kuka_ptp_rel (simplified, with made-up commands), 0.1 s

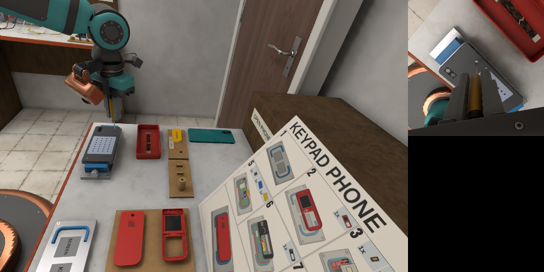R joints -34 -13 123 0 70 146, 424 245 101, 0 0 -100, 93 -37 -1, 14. Camera 628 -303 450, 8 82 -57, 99 1 15

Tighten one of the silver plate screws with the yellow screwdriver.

PTP_REL {A1 -0.13, A2 -0.13, A3 0.15, A4 -0.23, A5 -0.35, A6 -11.00}
GRIP(0.3)
